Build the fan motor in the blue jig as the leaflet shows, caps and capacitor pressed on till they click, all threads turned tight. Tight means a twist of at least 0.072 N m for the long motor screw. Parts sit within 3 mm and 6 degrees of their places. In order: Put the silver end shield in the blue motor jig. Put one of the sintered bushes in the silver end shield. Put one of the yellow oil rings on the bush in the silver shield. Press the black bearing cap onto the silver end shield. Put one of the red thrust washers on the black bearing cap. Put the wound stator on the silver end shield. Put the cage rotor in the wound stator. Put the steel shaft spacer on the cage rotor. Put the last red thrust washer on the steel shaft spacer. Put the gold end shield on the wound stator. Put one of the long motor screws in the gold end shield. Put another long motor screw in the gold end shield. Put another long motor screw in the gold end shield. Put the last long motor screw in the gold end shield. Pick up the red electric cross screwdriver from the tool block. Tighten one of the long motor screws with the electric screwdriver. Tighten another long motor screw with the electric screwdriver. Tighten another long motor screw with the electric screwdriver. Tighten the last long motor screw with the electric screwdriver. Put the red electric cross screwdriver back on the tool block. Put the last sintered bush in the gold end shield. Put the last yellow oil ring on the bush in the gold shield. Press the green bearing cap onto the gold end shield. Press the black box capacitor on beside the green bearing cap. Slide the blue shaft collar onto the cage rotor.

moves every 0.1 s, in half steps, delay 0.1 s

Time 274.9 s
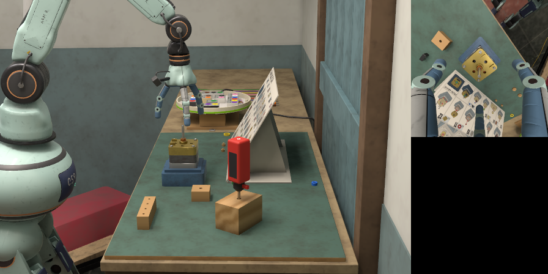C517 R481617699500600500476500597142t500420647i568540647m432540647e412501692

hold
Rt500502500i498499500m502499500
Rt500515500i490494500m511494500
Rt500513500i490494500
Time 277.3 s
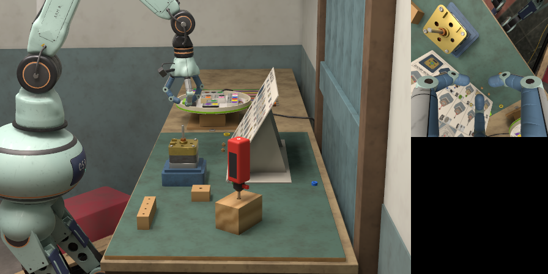C517 R483617734500600500476500597032t500472634i519511631m481511631e415501729

Rt500504498i504502502m496502502 B499531500
B499528500
Rm498501501 B500525500
B500521500
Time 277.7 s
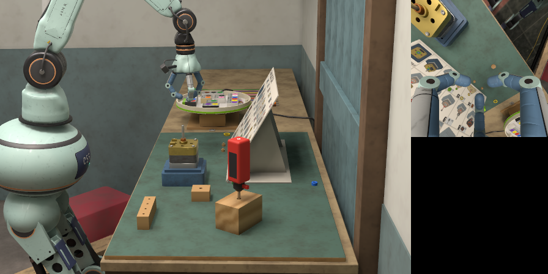C517 R484617748500600500476500597033t500475633i521512632m479512633e415501742

B500515500
B500510500
B500505500
hold
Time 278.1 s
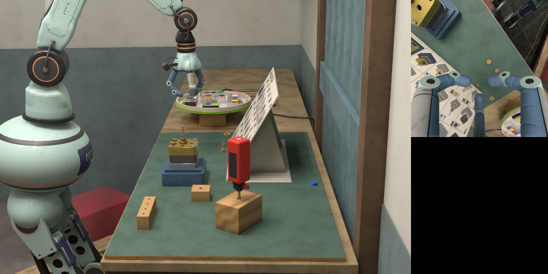C517 R484617754500600500476500597034t500475633i522512633m479512633e416501747

hold
R507510513500502500500
R516522529500504500500
R530538553500508500500
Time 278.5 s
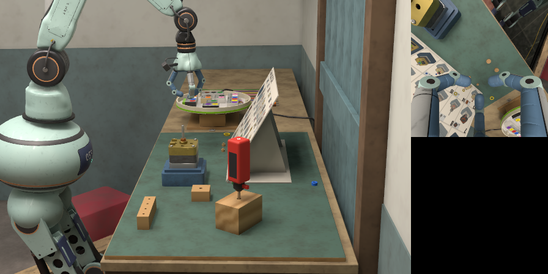C517 R485619755500600500477500597034t500475633i522512633m479512633e418503748

R540550570500512500500
R545558580500514500500
R547560584502514500500
R547560584502514498500
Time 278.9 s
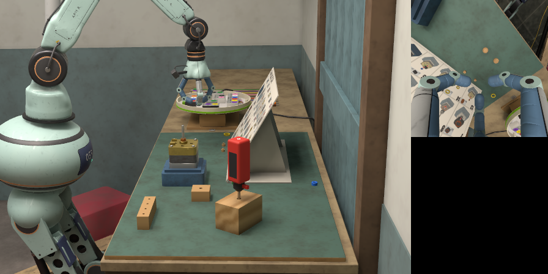C517 R494630771499600499485501599034t500475633i522512633m479512633e432512756

R547560582500514498500
R547562584500514498500
R547562584502514498500
R547560582502514498500
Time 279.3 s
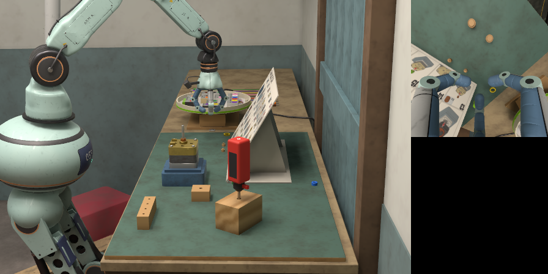C517 R504643789500600499496501600034t500475633i522512633m479512633e444525766

R545558580502514500500
R538550569502514500500
R533542559502510498500
R523528540502506498500
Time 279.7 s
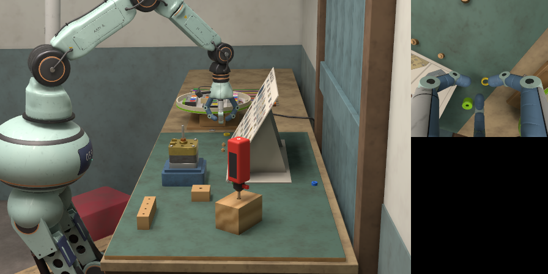C517 R513655805499600500506500600034t500475633i522512633m479512633e452541775

R514518523500504498500
R505508508
hold
hold
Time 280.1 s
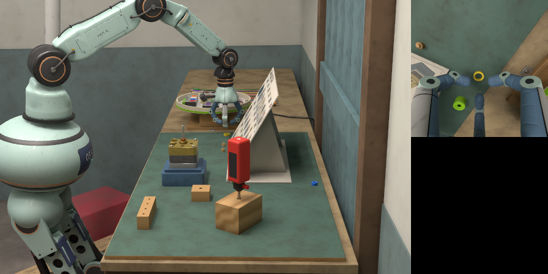C517 R516658810500600500509500600034t500475633i522512633m479512633e453544777

hold
hold
R502510500
R502524500
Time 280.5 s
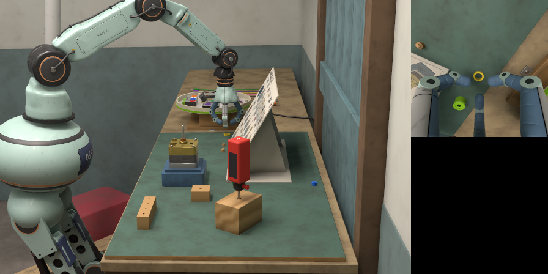C517 R516659810500600500508500600034t500475633i522512633m479512633e453545778

R502536498
R502542498502500500500
R502534500
R502522500
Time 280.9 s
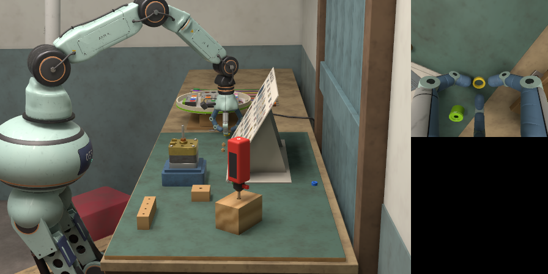C517 R516667810500600501509500600034t500475633i522512633m479512633e456550778

hold
hold
R498502500
hold
Rt500505500i496498500m504498500
